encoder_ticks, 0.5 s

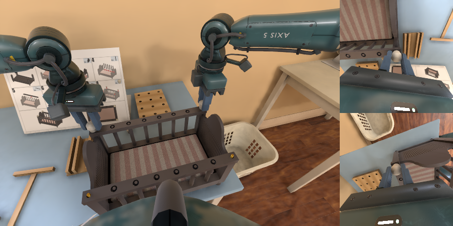R joints 108 28 -107 93 -75 81 -38, 478 -105 187, 0 0 -100, -98 -18 0, 26. L joints 107 55 -102 120 -81 87 63, 390 213 187, 1 1 -100, 2 100 1, 26. Torso joints 321. Base. Head 0 45. Camera 110 0 512, 71 0 -71, 0 -100 0
3275,2367,829,3111,1197,2967,1611,26,3265,2673,883,3411,1122,3034,2761,26,321,0,0,2048,2048,2560

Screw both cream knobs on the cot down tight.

3310,2356,775,3113,1229,2928,2249,20,3240,2676,908,3410,1115,3048,2030,21,321,0,0,2048,2048,2560
